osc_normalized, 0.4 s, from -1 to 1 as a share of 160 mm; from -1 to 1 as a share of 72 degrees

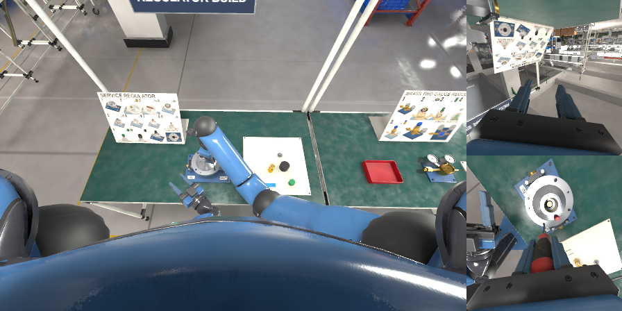R 437 100 237, 0 0 -100, 94 -34 0, 30. L 347 257 176, 65 76 3, -75 63 22, 49. Base. Camera 94 1 942, 45 1 -89, 2 -100 0

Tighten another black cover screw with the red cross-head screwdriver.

[0.013, 0.001, 0.000, 0.000, 0.001, 0.661, 0.98, 0.000, 0.000, 0.000, 0.000, 0.000, 0.000, -0.03, 0.000, 0.000, 0.000]
